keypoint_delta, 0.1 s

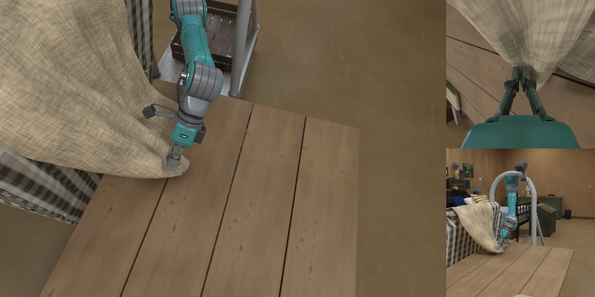R -108 601 256, -35 80 -49, 0 53 85, 4. Camera 1463, 4 89 45, 100 -4 0

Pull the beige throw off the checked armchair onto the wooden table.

R503504509501499497501503504
